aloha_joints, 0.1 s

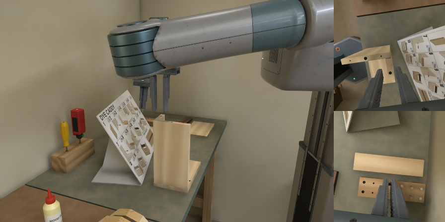R joints 78 59 -107 59 113 -60 -77, 641 -577 123, 8 20 -98, 94 -34 1, 6. L joints 79 17 -82 115 82 -98 -9, 480 -8 291, 0 0 -100, 96 -27 0, 30. Torso joints 867. Base. Camera 395 825 538, 7 -95 -30, -100 -7 0
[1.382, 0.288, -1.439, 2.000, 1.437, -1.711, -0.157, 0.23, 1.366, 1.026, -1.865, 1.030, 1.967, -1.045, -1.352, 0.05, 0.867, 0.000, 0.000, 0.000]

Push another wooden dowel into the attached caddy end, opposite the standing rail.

[1.382, 0.288, -1.439, 2.000, 1.436, -1.711, -0.157, 0.23, 1.460, 1.119, -1.916, 1.371, 1.820, -0.992, -1.010, 0.00, 0.867, 0.000, 0.000, 0.000]
